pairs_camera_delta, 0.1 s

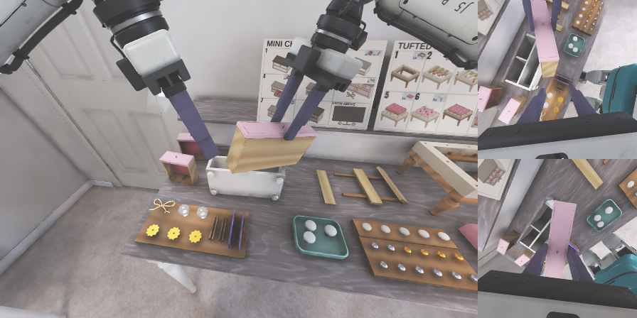R 106 -76 383, -29 71 64, 41 69 -59, 49. L -64 -32 304, 31 70 65, 40 52 -75, 60. Base. Head 0 42. Camera 489, 0 -74 -67

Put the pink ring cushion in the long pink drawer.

R: position x=-39 y=-18 z=+10 rotation rx=-2.9 ry=+15.7 rz=+3.5 grip=-10 | L: position x=-53 y=+4 z=+4 rotation rx=-1.5 ry=-4.1 rz=+0.1 | base forward=+0 left=+0 turn_left=+0.0
